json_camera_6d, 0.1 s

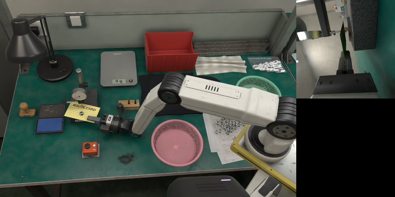R -232 83 1154, -97 -20 9, -4 58 81, 0. Camera 1806, 4 -58 -81
{"arm": {"position": [-0.232, 0.083, 1.154], "rotation": [0.221, -0.789, 0.573, -0.042, 0.579, 0.814], "gripper": 0.000}}

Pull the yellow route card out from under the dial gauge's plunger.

{"arm": {"position": [-0.232, 0.089, 1.151], "rotation": [0.247, -0.783, 0.571, -0.042, 0.579, 0.814], "gripper": 0.000}}
